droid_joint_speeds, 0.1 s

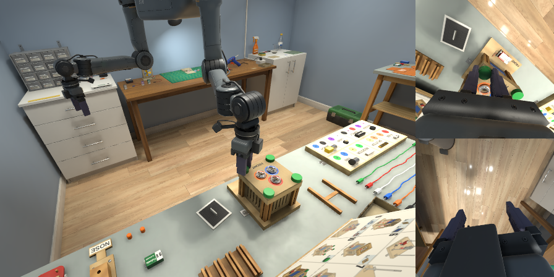R joints -5 -2 12 105 -5 -99 -8, 393 -315 174, 0 0 -100, 0 -100 0, 94. L joints -5 -3 48 100 27 -94 22, 241 534 141, 0 0 -100, -99 -12 0, 29. Torso joints 653. Base. Camera 664 773 565, -62 -57 -54, -65 76 -5

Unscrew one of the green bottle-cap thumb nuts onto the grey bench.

[0.00, 0.00, 0.00, 0.00, 0.00, 0.00, 0.00, 0.00, -0.02, 0.14, -0.27, -0.09, 1.01, -0.03, 1.51, 0.80, 0.000, 0.000, 0.000, 0.00]
